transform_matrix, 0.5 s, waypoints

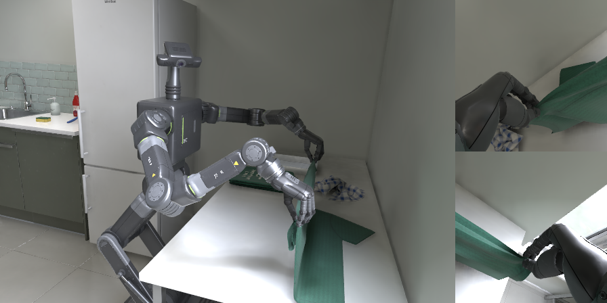R 592 -407 1047, 15 0 -99, 99 0 15, 0, tips 16 37 125, 22 52 126, 8 51 125, -13 47 121, -28 49 110. L 587 206 1048, 15 0 -99, -99 1 -15, 1, tips 16 -36 125, 22 -52 126, 6 -52 126, -12 -47 122, -28 -49 109. Base. Camera 645 -1245 1450, -29 92 -26, 95 31 4
right matrix: 0.005 0.989 0.146 0.592 1.000 -0.004 -0.002 -0.407 -0.001 0.146 -0.989 1.047; gripper: 0.000; thumb: 0.016 0.037 0.125; index: 0.022 0.052 0.126; middle: 0.008 0.051 0.125; ring: -0.013 0.047 0.121; little: -0.028 0.049 0.110
left matrix: -0.009 -0.988 0.151 0.587 -1.000 0.009 -0.003 0.206 0.001 -0.151 -0.988 1.048; gripper: 0.001; thumb: 0.016 -0.036 0.125; index: 0.022 -0.052 0.126; middle: 0.006 -0.052 0.126; ring: -0.012 -0.047 0.122; little: -0.028 -0.049 0.109
base: 0.000 0.000 0.000

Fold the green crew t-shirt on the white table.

right matrix: 0.003 0.991 0.136 0.569 1.000 -0.004 0.002 -0.407 0.002 0.136 -0.991 1.019; thumb: 0.021 0.078 0.101; index: 0.018 0.027 0.113; middle: 0.005 0.040 0.119; ring: -0.012 0.046 0.121; little: -0.028 0.050 0.110
left matrix: -0.009 -0.990 0.138 0.565 -1.000 0.009 -0.003 0.207 0.002 -0.138 -0.990 1.020; gripper: 0.000; thumb: 0.021 -0.077 0.102; index: 0.019 -0.028 0.115; middle: 0.005 -0.040 0.119; ring: -0.012 -0.048 0.122; little: -0.027 -0.049 0.109
